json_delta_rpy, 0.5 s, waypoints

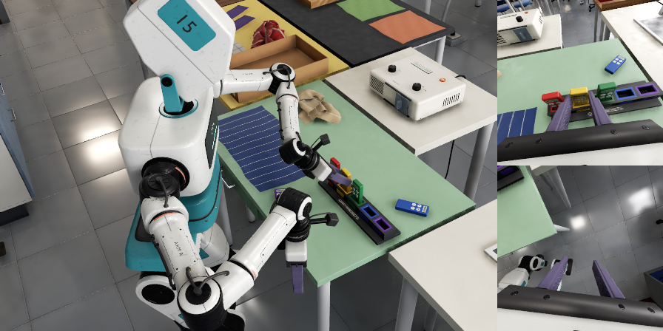R 361 -279 913, 0 0 -100, 0 -100 0, 62. L 508 178 829, 61 33 -72, 47 -88 0, 39. Base. Camera 384 -1109 1999, -10 75 -65, 99 6 -9

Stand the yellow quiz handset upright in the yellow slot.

{"right": {"position": {"x": 0.4, "y": 0.1, "z": -0.2}}, "left": {"position": {"x": 5.6, "y": 2.4, "z": -2.0}, "rotation": {"roll": 0.0, "pitch": 0.2, "yaw": -0.1}, "grip": 0.23}, "base": {"forward": 0.1, "left": -0.1, "turn_left": 0.0}}
